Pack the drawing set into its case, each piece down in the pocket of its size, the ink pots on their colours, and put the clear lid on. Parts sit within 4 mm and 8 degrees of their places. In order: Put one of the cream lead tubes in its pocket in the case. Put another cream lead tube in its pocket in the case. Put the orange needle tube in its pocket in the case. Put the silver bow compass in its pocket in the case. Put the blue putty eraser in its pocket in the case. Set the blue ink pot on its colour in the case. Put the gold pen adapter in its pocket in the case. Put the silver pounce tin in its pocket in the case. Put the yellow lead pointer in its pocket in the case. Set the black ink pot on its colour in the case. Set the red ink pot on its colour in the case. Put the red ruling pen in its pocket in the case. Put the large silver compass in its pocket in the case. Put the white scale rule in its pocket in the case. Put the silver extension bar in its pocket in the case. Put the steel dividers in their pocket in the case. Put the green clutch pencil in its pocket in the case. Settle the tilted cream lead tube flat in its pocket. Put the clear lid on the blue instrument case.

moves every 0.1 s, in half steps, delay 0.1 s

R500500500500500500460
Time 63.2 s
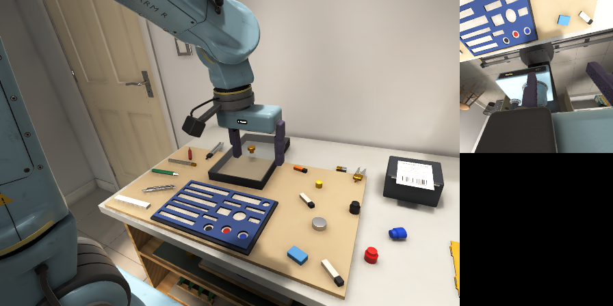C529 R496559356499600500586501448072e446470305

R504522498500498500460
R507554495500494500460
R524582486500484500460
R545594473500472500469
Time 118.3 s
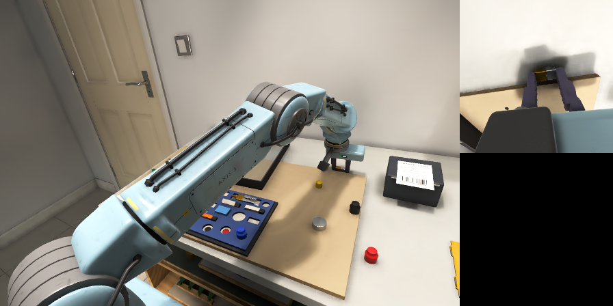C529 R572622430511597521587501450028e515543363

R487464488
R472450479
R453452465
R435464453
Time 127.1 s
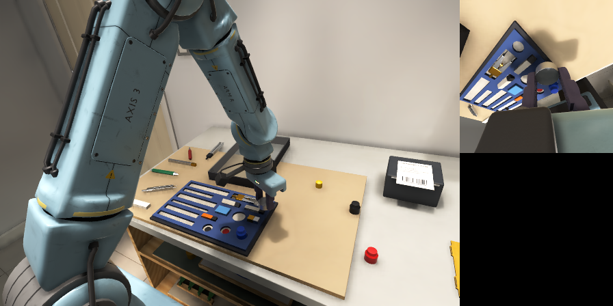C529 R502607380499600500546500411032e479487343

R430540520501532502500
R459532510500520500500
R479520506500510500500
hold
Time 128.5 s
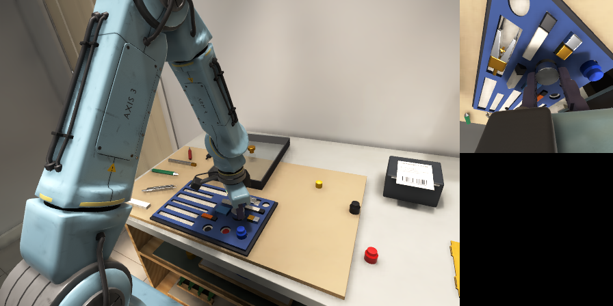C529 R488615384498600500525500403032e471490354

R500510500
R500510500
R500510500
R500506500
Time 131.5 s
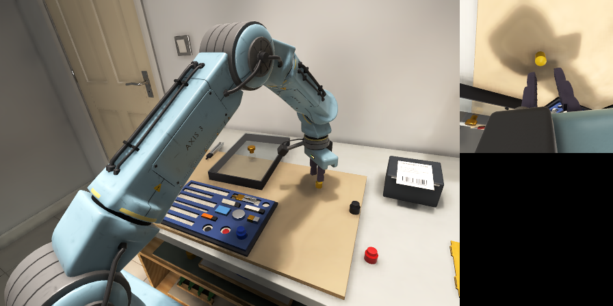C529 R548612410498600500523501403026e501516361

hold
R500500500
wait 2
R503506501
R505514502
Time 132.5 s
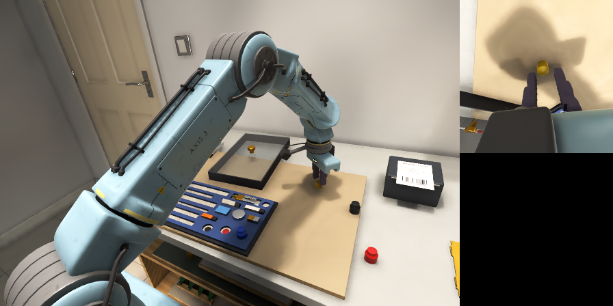C529 R550617410499600501523501403026e503520362

R500514500
R500508500
R500504500
hold
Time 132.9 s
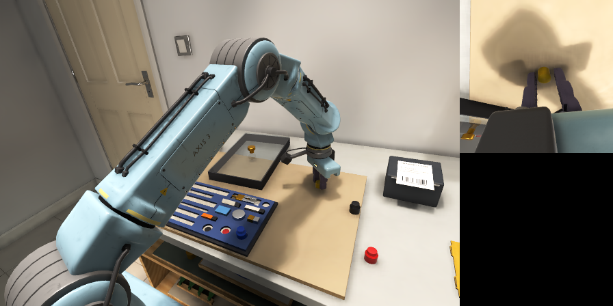C529 R550620410499600501523501403026e503522363

hold
R500500500500500500474
hold
hold
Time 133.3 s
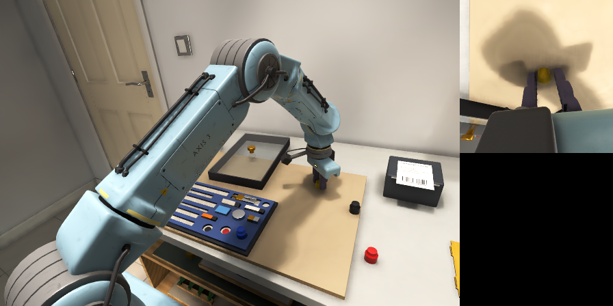C529 R550620410499600501523501403024e503522363

hold
hold
hold
hold
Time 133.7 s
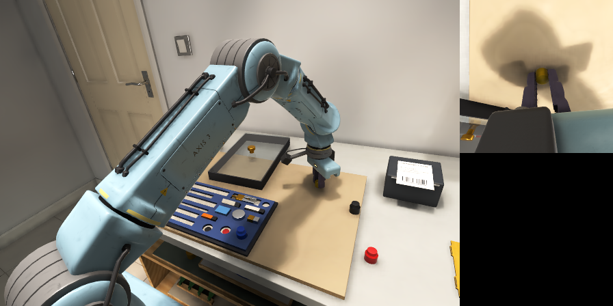C529 R550620410499600501523501403017e503522363

hold
R500494500
R499486498
R495474498
R487466495500502500500
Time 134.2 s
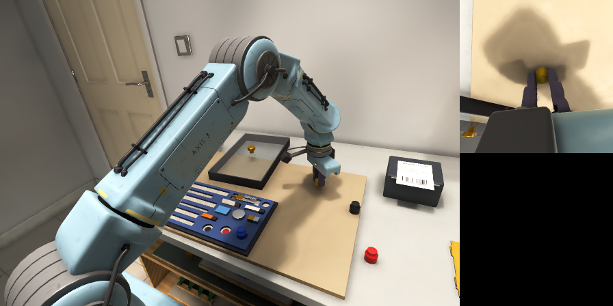C529 R550618410499600501523501403017e503521363

R465472484498506501500
R444484473498510501500
R418494462500514500500
R399498453500516500500
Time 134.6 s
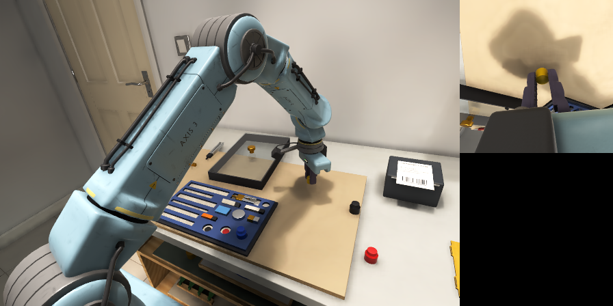C529 R541613406499600500517500402017e498513360

R391498449500518500500
R394500452501518502500
R408504460501516502500
R428508467498512501500
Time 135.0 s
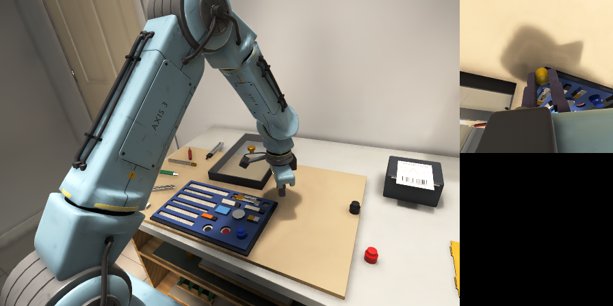C529 R517613395499600501504501400017e485500357

R456510481498508501500
R479508491
R492504497
hold
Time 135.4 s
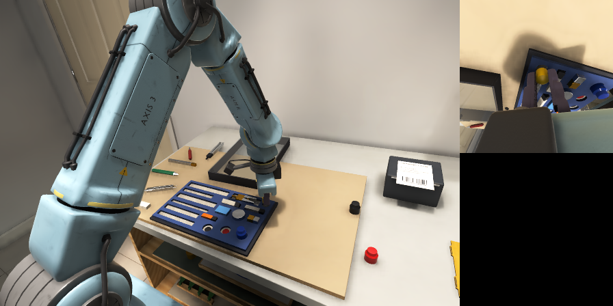C529 R509615391499600500499500400017e480496357

hold
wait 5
R500502500
R500506500
R500510500
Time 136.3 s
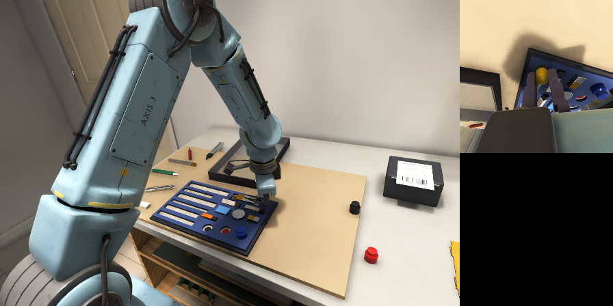C529 R509615391499600500499500400017e480496357

R500510500
R500510500
R500510500
R500508500
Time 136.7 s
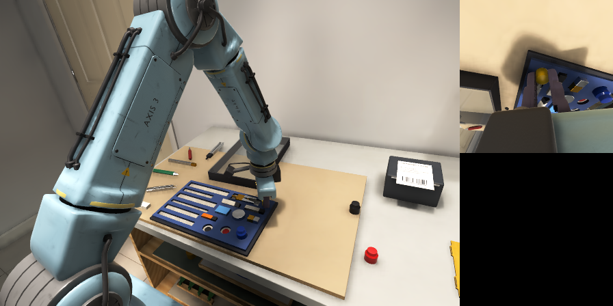C529 R509617391498600500499500400017e481498358

hold
hold
R500500500500500500510
R500500500500500500503
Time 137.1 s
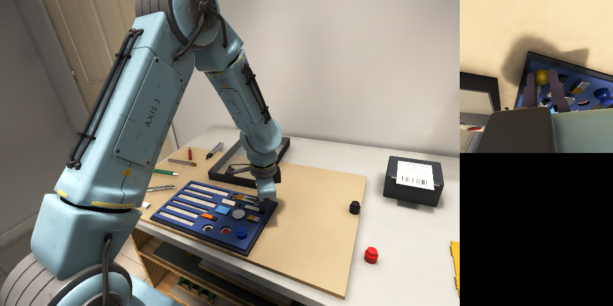C529 R509618391499600500499500400017e481498358

hold
R500494500
R500484500
R501468502
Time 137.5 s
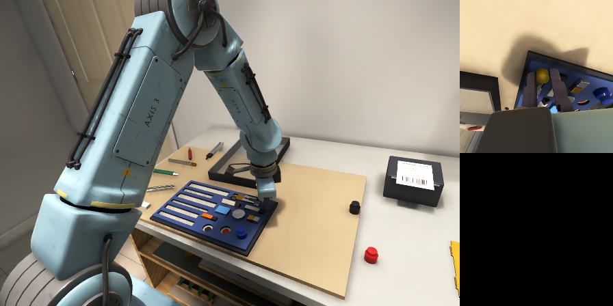C529 R509617391498600500499500400020e481498358

R504456500
R518462497500498500500
R538474493500496500511
R568488487500492500500
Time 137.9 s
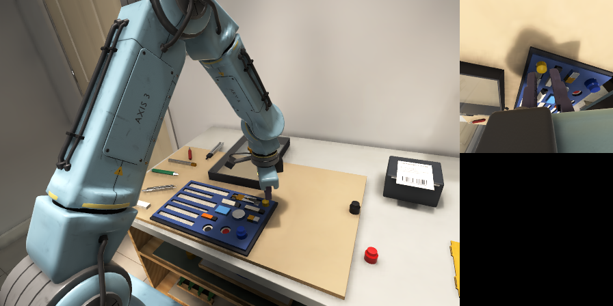C529 R511609391499600500500500400020e479494354

R594496481500488500500
R612502478500484500500e573528477
R622502476500484500500
R624500475500484500500
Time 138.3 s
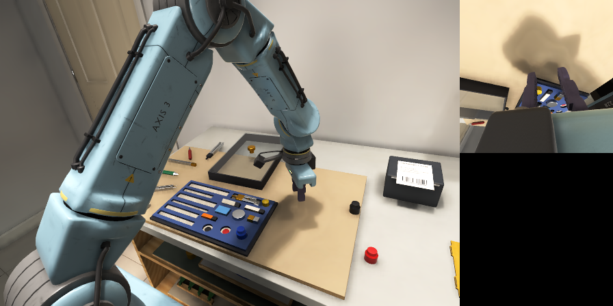C529 R533608387499600500510500401031e490497350

R618502478500484500500
R604506479500486500500
R580508485500490500500
R551508492499494498500
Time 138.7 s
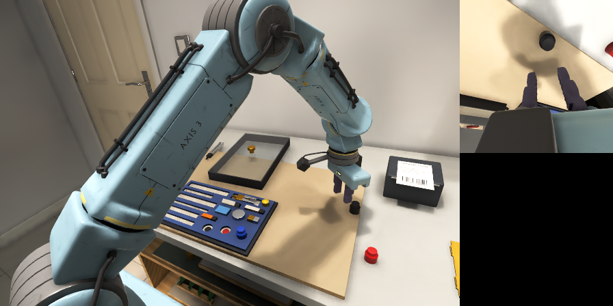C529 R557609382498600500521501402031e505506345

R524508496
R508504499
R502502499
hold
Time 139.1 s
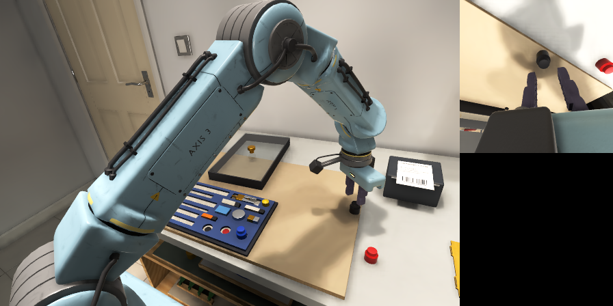C529 R562610382499600500523500403031e509511345

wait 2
R503508501
R505518502
R507528501
R506532500
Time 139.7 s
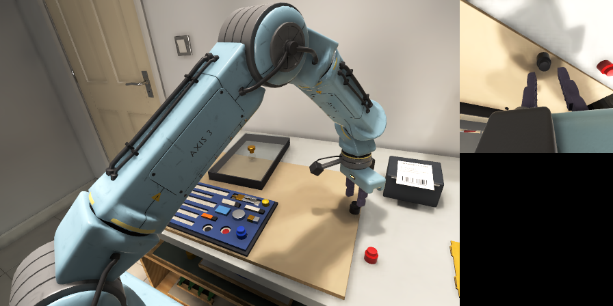C529 R563612382499600500523500403031e509512345

R504532500
R503526501
R500518500
R500510500
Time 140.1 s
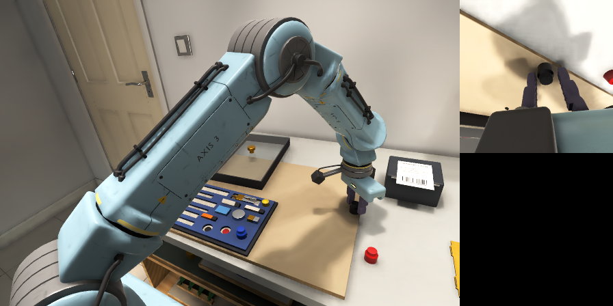C529 R564619382499600500523500403031e512516347

hold
hold
R500500500500498500469
hold
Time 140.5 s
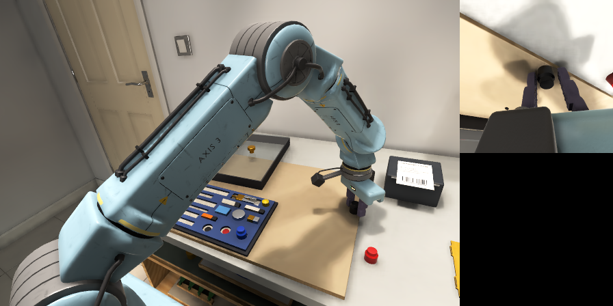C529 R564620382499600500523500403031e512517347

hold
hold
hold
hold
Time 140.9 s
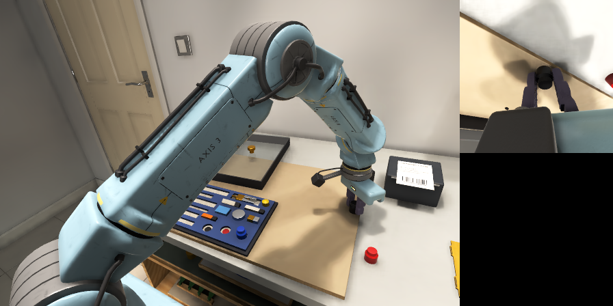C529 R564620382499600500523500403023e512517347

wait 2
R498494501
R496484500
R482468499
R462458498
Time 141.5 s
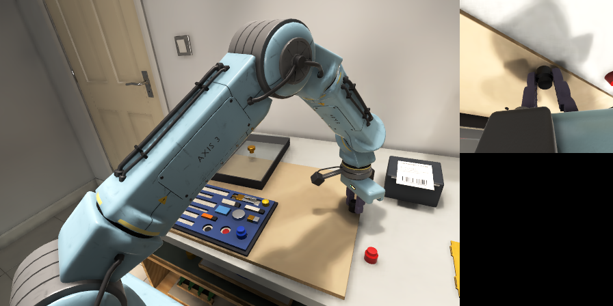C529 R563619382499600500523500403023e512516347

R429462496
R405476494
R386488490501500502500
R380496491
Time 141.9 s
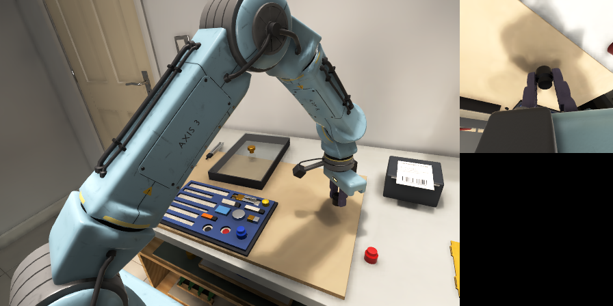C529 R549611381499600500523500403023e502504345

R376500492
R374500493500498500500
R373498491
R373500491
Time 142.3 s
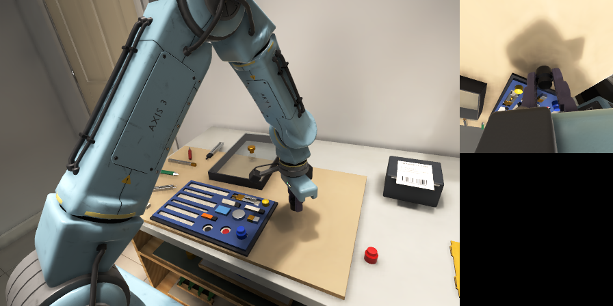C529 R522611379499600500524501403023e488494346

R376500492
R376500492
R376500492501498502500
R379504493
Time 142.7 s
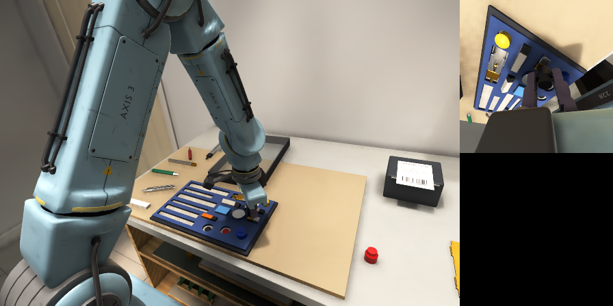C529 R494611377499600500524500403023e473487347

R396512493
R420518494
R449518497
R474512500
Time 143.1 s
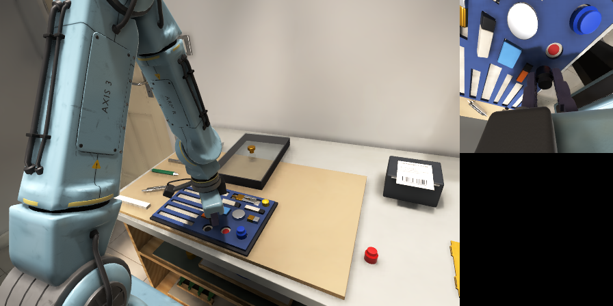C529 R472613375499600500525500403023e461485350

R491506499
hold
hold
hold
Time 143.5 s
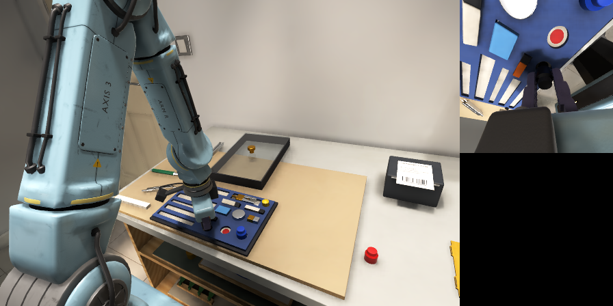C529 R468615375499600500525500403023e460486352

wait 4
R500504500
R503506501
R502508499
R500510500
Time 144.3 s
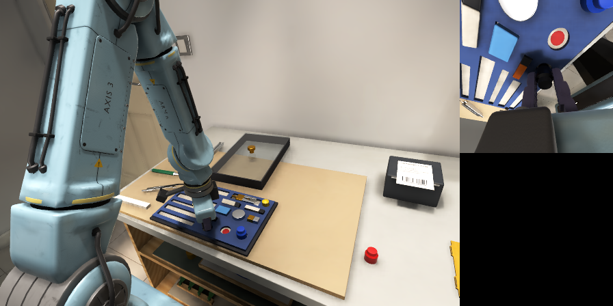C529 R469615375499600500525500403023e460486353

R498512501
R500510500
R500506500
hold
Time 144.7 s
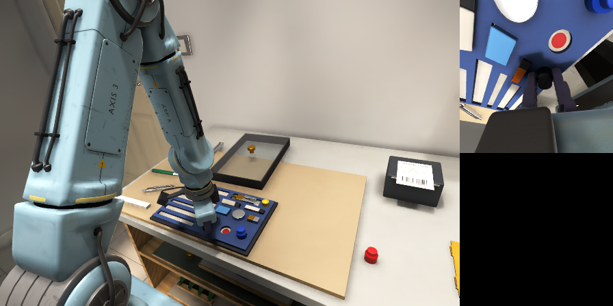C529 R469618375499600500525500403023e461488355

hold
hold
R500500500500500500510
R500500500500500500503
R500496500
